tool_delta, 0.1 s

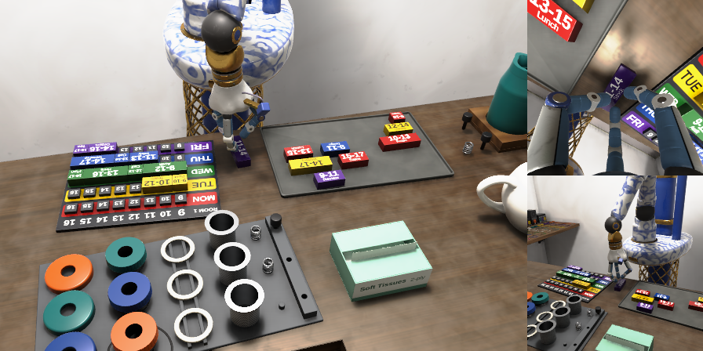R -50 659 864, 9 100 3, -94 9 -32, 25, tips 0 -16 135, 20 12 147, -20 11 147. Base. Camera 706, 1 66 75, 100 -1 0

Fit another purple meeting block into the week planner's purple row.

R500500500500500500510t500485508i500500500m500500500 B500500500
